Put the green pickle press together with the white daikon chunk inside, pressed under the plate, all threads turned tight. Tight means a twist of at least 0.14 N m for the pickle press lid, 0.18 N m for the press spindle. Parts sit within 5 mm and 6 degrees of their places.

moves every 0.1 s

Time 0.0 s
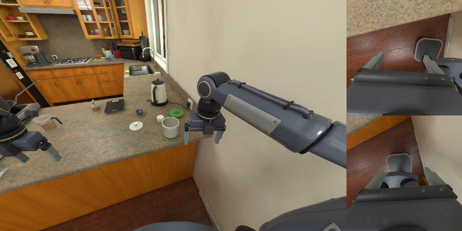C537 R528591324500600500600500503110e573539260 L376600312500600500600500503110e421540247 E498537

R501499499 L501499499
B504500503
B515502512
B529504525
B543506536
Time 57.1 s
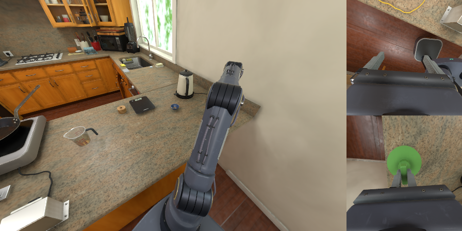C541 R575611395500600500436500576015e540550325 L354598197500600500567500574110e431539184 E452541

R500501499500544500500
R500502499500556500500
R501502499500557500500
R501503499500558500500
R501503499500557500500
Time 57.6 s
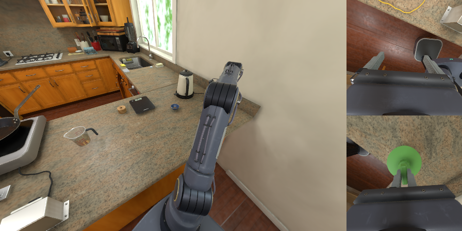C541 R575611395500600500529500596015e538550326 L354598197500600500567500574110e431539184 E452541

R501504499500557500500e492501505
R501505499500558500500
R501505499500558500500
R501505499500559500500
R500505499500559500500
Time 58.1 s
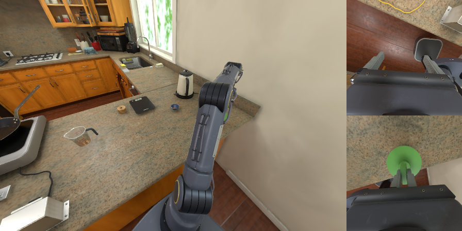C541 R575612396500600500598500522015e535551329 L354598197500600500567500574110e431539184 E452541

R500505499500557500500
R500505499500557500500
R500505498500557500500
R500505499500559500500
R500505499500558500500
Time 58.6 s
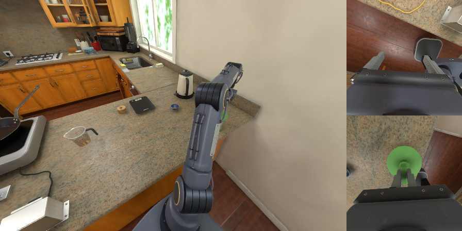C541 R575612396500600500568500427015e532552331 L354598197500600500567500574110e431539184 E452541

R500505499500558500500
R500505499500558500500
R500505499500558500500e490503506
R500505499500558500500
R500505499500557500500
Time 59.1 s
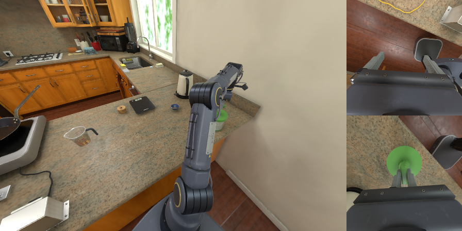C541 R575612395500600500471500404015e528553333 L354598197500600500567500574110e431539184 E452541

R500505499500557500500
R500505499500558500500
R500505500500557500500
R500505500500557500500
R500505500500557500500
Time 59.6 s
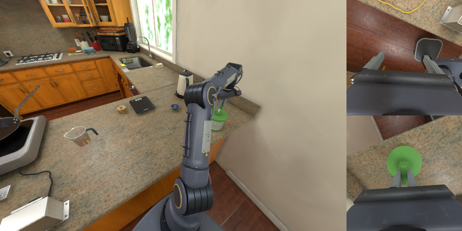C541 R575613395500600501406500467015e524555336 L354598197500600500567500574110e431539184 E452541

R500505500500558500500e488508510
R500505500500554500500
R500505500500535500500
hold
hold
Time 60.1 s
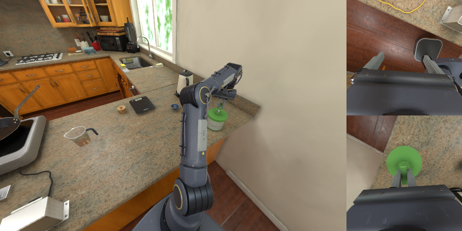C541 R575613395500600501408500538015e521557339 L354598197500600500567500574110e431539184 E452541

hold
R501502500
R500500500500500500540
R500499500500500500540
R500499499500499500540
R501500499500499500540
R501500499500500500540
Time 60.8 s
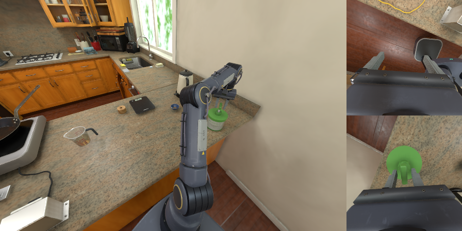C541 R575613395500600500408500538039e521557339 L354598197500600500567500574110e431539184 E452541

R501499499500500500530
R500499499
hold
hold
hold
R501499499500496500500
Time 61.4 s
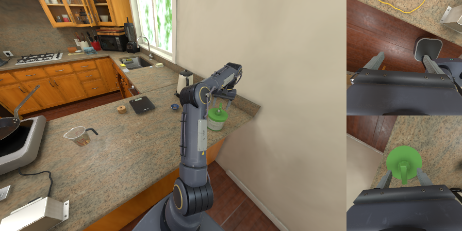C541 R575613395500600500408500538069e521558339 L354598197500600500567500574110e431539184 E452541

R501499499500477500500
R500499499500456500500
R500499499500445500500
R500500499500443500500
R501500499500443501500
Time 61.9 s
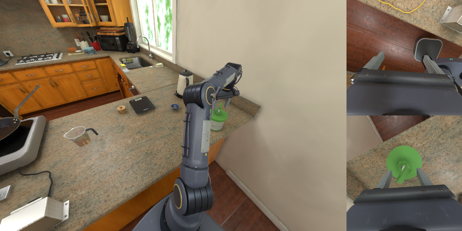C541 R575613395500600500406500465069e524555336 L354598197500600500567500574110e431539184 E452541

R501499499500443501500
R501499499500442500500
R500499499500442500500
R500499498500443500500
R500499498500443500500
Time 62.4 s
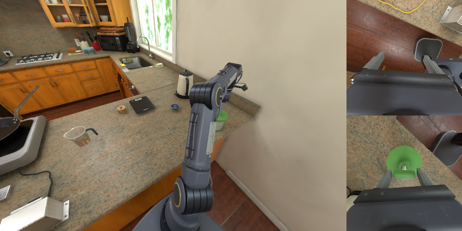C541 R575613395500600500483500402069e528553332 L354598197500600500567500574110e431539184 E452541

R500500499500443500500
R501500499500442500500e504499498
R501499499500442500500
R500499499500442500500
R500499499500443500500
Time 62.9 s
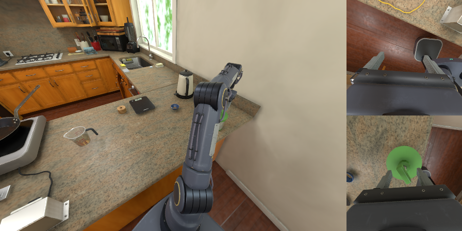C541 R575613395500600500576500435069e531552330 L354598197500600500567500574110e431539184 E452541

R500499499500442500500
R501499499500442500500
R501500499500442500500
R500500499500442500500
R500499499500442500500
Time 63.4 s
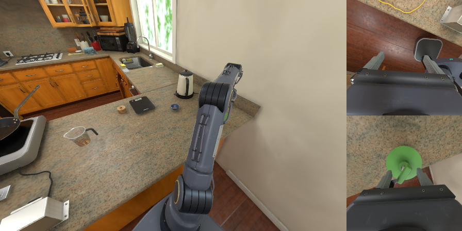C541 R575613395500600500595500533069e535551328 L354598197500600500567500574110e431539184 E452541

R500499499500441500500
R500499499500442500500
R501499499500443500500
R501499499500442500500
R500500499500442500500
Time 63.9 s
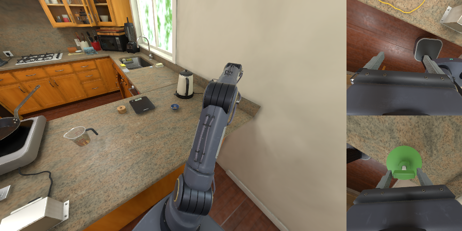C541 R575613395500600500518500598069e537551327 L354598197500600500567500574110e431539184 E452541

R500500499500442500500
R500499499500443500500
R500499499500447500500
R500499499500465500500
hold
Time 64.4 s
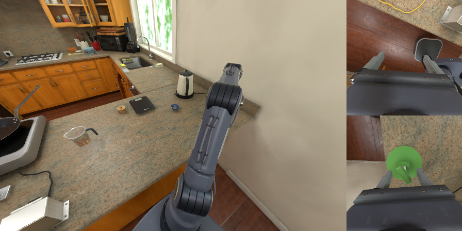C541 R575613395500600500433500574069e540551326 L354598197500600500567500574110e431539184 E452541

R501499499
hold
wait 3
R501499498
hold
hold
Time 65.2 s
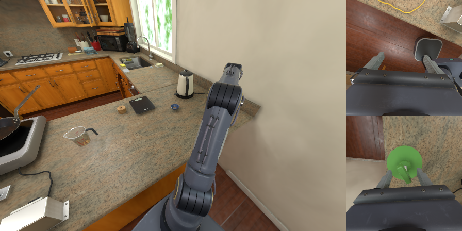C541 R575613395500600500432500573069e540550325 L354598197500600500567500574110e431539184 E452541

hold
R500499499500500500460
R500499499500500500460
R500499499501500500460
R500500499501500500460
R500499499500500500460
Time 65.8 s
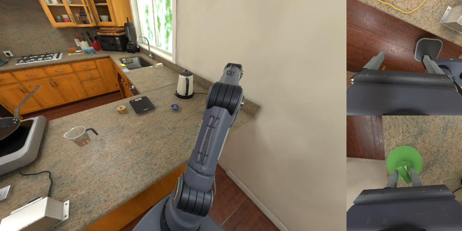C541 R575613395500600500432500573028e540550325 L354598197500600500567500574110e431539184 E452541

R500499500500500500467
hold
hold
hold
hold
R501500498500503500500
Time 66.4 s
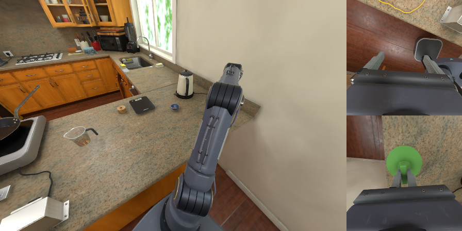C541 R575613395500600500432500573015e540550325 L354598197500600500567500574110e431539184 E452541

R501500498500523500500
R501501498500544500500
R500502499500556500500
R500503499500558500500
R500503499500557500500
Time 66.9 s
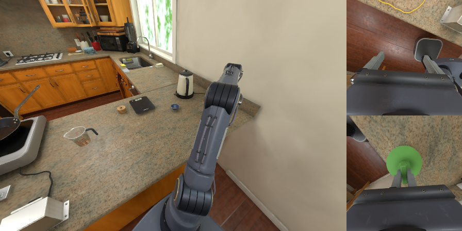C541 R575613395500600500499500600015e538550326 L354598197500600500567500574110e431539184 E452541

R500504499500558500500
R501504499500557500500e492502505
R501505499500559500500
R500505499500558500500
R501506499500557500500
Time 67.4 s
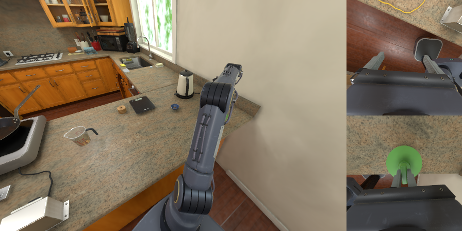C541 R575613395500600500585500552015e535551328 L354598197500600500567500574110e431539184 E452541

R501506499500558500500
R501506499500559500500
R501506499500558500500
R501506499500558500500
R501506499500558500500
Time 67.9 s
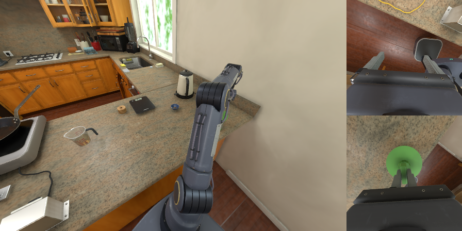C541 R575613395500600500592500461015e532552330 L354598197500600500567500574110e431539184 E452541

R501506499500558500500
R501506499500557500500
R501506499500559500500
R501506499500557500500
R501506499500558500500e489503507
